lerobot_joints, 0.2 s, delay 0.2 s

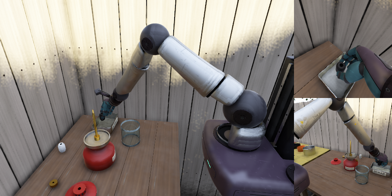R joints 24 60 -11 83 15 -6 37, 635 -345 904, 39 13 -91, 34 -94 2, 24, tips 15 27 124, 21 67 125, 4 66 125, -12 61 121, -28 64 109. Torso joints 769. Base. Camera 311 483 1457, 8 -88 -46, -100 -9 1
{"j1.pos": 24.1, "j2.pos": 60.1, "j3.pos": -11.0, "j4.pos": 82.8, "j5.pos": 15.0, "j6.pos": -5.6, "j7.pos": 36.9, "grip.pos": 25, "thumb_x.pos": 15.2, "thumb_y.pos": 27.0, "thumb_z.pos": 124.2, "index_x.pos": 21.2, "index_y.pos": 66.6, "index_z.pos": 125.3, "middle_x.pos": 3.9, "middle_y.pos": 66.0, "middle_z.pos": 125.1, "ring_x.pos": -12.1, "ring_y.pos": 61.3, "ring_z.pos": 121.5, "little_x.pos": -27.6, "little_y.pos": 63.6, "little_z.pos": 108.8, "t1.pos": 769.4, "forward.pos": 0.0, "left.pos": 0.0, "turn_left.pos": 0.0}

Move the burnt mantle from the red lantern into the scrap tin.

{"j1.pos": 25.4, "j2.pos": 64.9, "j3.pos": -9.3, "j4.pos": 81.2, "j5.pos": 14.6, "j6.pos": -9.5, "j7.pos": 36.9, "grip.pos": 10, "thumb_x.pos": 15.5, "thumb_y.pos": 33.9, "thumb_z.pos": 122.5, "index_x.pos": 20.8, "index_y.pos": 62.1, "index_z.pos": 124.5, "middle_x.pos": 3.9, "middle_y.pos": 65.6, "middle_z.pos": 125.0, "ring_x.pos": -12.1, "ring_y.pos": 61.2, "ring_z.pos": 121.5, "little_x.pos": -27.6, "little_y.pos": 64.0, "little_z.pos": 108.9, "t1.pos": 769.4, "forward.pos": 0.0, "left.pos": 0.0, "turn_left.pos": 0.0}
